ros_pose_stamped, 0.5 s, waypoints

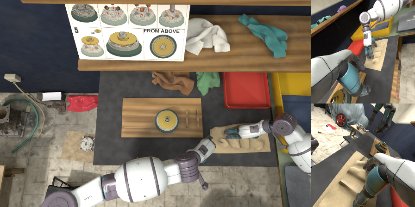R 681 -38 20, 0 2 -100, -22 98 2, 112, tips 20 -9 153, 30 121 155, 5 125 154. L 547 182 154, 0 -1 -100, -83 56 -1, 59, tips 22 -18 153, 30 -98 154, 6 -98 155. Base. Camera 458 383 1209, 25 5 -97, 19 -98 0
right_pose: {position: {x: 0.6814, y: -0.0378, z: 0.0197}, orientation: {x: 0.110, y: -0.994, z: -0.010, w: 0.001}}
right_gripper: {position: 0.1117}
right_thumb: {thumb_x: 0.0201, thumb_y: -0.0090, thumb_z: 0.1532}
right_index: {index_x: 0.0302, index_y: 0.1209, index_z: 0.1548}
right_middle: {middle_x: 0.0054, middle_y: 0.1254, middle_z: 0.1545}
left_pose: {position: {x: 0.5466, y: 0.1823, z: 0.1541}, orientation: {x: -0.471, y: 0.882, z: -0.004, w: 0.000}}
left_gripper: {position: 0.0592}
left_thumb: {thumb_x: 0.0216, thumb_y: -0.0183, thumb_z: 0.1531}
left_index: {index_x: 0.0301, index_y: -0.0981, index_z: 0.1544}
left_middle: {middle_x: 0.0059, middle_y: -0.0977, middle_z: 0.1546}
base: {forward: 0.0000, left: 0.0000, turn_left: 0.000}

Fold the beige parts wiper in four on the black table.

right_pose: {position: {x: 0.6812, y: -0.0385, z: 0.0157}, orientation: {x: 0.110, y: -0.994, z: -0.014, w: 0.003}}
right_gripper: {position: 0.0825}
right_thumb: {thumb_x: 0.0216, thumb_y: 0.0082, thumb_z: 0.1552}
right_index: {index_x: 0.0293, index_y: 0.1099, index_z: 0.1559}
right_middle: {middle_x: 0.0054, middle_y: 0.1157, middle_z: 0.1545}
left_pose: {position: {x: 0.5469, y: 0.1812, z: 0.1532}, orientation: {x: -0.471, y: 0.882, z: -0.009, w: 0.004}}
left_gripper: {position: 0.0595}
left_thumb: {thumb_x: 0.0217, thumb_y: -0.0180, thumb_z: 0.1531}
left_index: {index_x: 0.0301, index_y: -0.0983, index_z: 0.1545}
left_middle: {middle_x: 0.0060, middle_y: -0.0978, middle_z: 0.1546}
base: {forward: 0.0001, left: 0.0004, turn_left: 0.000}
